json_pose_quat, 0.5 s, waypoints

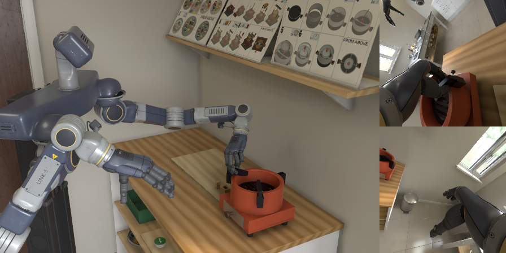R 395 -375 427, 22 10 -97, 95 18 24, 96, tips 15 -12 123, 21 106 124, 4 106 125, -13 107 122, -28 104 102. L 567 243 193, 20 -18 -96, 41 91 -9, 7, tips 15 -35 125, 24 -57 126, 7 -57 126, -10 -43 56, -22 -42 51. Base. Camera 658 -1204 929, -17 92 -36, 98 18 -1
{"right": {"position": [0.395, -0.375, 0.427], "rotation": [0.054, 0.629, 0.768, 0.111], "gripper": 0.096, "thumb": [0.015, -0.012, 0.123], "index": [0.021, 0.106, 0.124], "middle": [0.004, 0.106, 0.125], "ring": [-0.013, 0.107, 0.122], "little": [-0.028, 0.104, 0.102]}, "left": {"position": [0.567, 0.243, 0.193], "rotation": [0.117, 0.205, 0.969, -0.071], "gripper": 0.007, "thumb": [0.015, -0.035, 0.125], "index": [0.024, -0.057, 0.126], "middle": [0.007, -0.057, 0.126], "ring": [-0.010, -0.043, 0.056], "little": [-0.022, -0.042, 0.051]}, "base": [0.000, 0.000, 0.000]}

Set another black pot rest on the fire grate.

{"right": {"rotation": [0.055, 0.629, 0.768, 0.111]}, "left": {"position": [0.567, 0.243, 0.201], "rotation": [0.118, 0.205, 0.969, -0.070], "gripper": 0.016, "thumb": [0.015, -0.029, 0.125], "index": [0.024, -0.062, 0.126], "middle": [0.007, -0.062, 0.126], "ring": [-0.010, -0.043, 0.055]}}
